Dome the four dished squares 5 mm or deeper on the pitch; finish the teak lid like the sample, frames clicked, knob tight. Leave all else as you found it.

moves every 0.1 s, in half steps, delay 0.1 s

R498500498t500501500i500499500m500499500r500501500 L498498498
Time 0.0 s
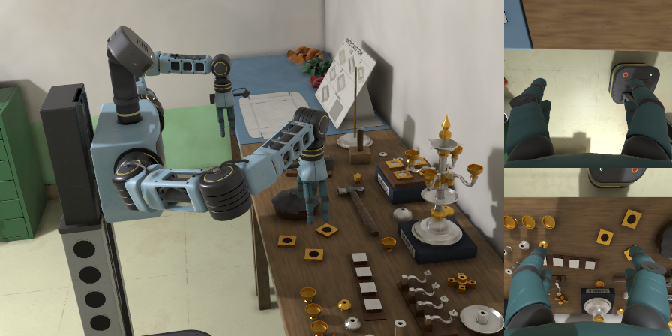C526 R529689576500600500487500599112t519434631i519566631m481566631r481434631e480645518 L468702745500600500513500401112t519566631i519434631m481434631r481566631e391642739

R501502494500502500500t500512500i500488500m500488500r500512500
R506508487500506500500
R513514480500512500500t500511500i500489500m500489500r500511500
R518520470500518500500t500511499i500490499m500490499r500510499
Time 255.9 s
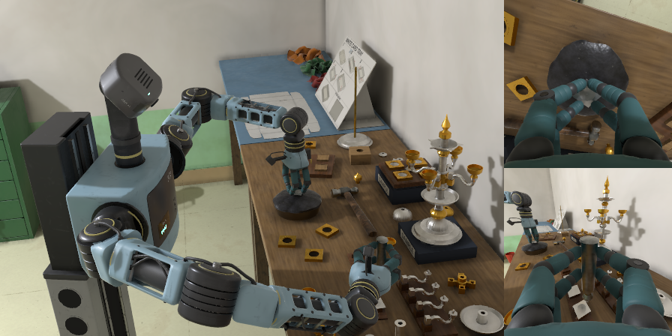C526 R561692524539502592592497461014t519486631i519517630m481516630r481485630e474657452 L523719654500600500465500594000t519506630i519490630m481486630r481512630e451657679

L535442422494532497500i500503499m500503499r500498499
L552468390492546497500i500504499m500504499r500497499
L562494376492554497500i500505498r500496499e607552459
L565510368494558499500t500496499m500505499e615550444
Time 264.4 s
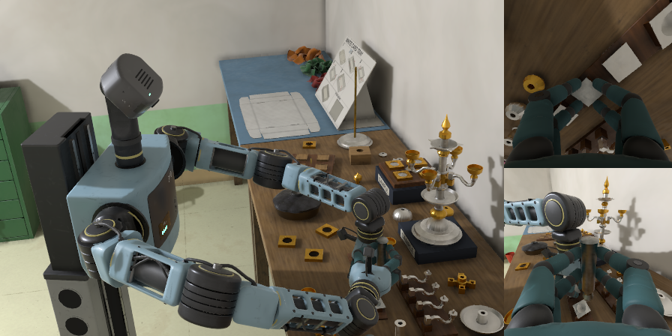C526 R561692524539501592592497461014t518486631i519517630m481516630r481486630e474657452 L560732550500600500569500572013t519513631i519484631m481485631r481515631e504676604

Lt500494500i500504500m500505500r500495500
Lt500494500i500504500m500505500r500495500
Lt500494499i500502500m500506499r500495500
L496502501t500498499i500499500m500506500r500495500
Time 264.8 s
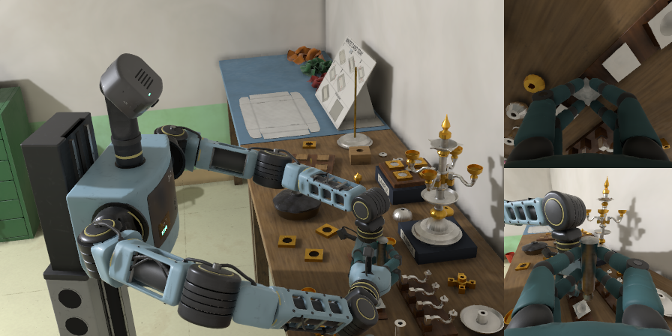C526 R561692524539501592592497461014t518486631i519517630m481516630r481486630e474657452 L560731550500600500569500572005t519509632i519487631m481488632r481511631e504676604

Lm500501499r500495500
Lt500497499i500501500m500503499r500498500
Lt500493498i500506498m500508497r500494497
Lt500492497i500509497m500511496r500491496
hold
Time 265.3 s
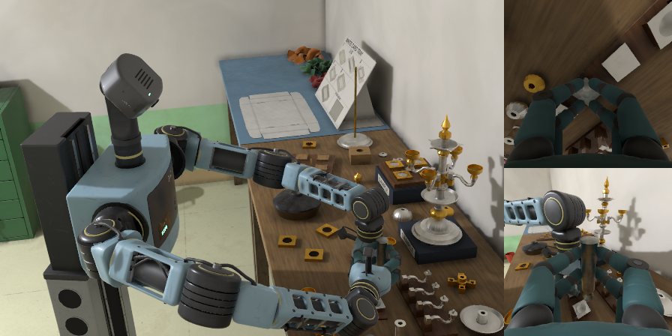C526 R561692524539501592592497461014t518486631i519517630m481516630r481486630e474657452 L560731550501600500569500572004t519508632i519488631m481488632r481509632e504676604

hold
L496496501
L496488501
L496474501
L498464502
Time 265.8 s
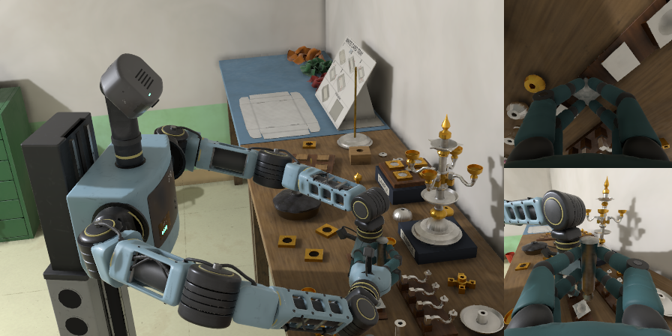C526 R561693524539501592592497461014t518486631i519517630m481516630r481486630e474657452 L560731550500600500569500572003t520507631i519488631m481489632r481509631e504676604

L498468502
hold
hold
hold
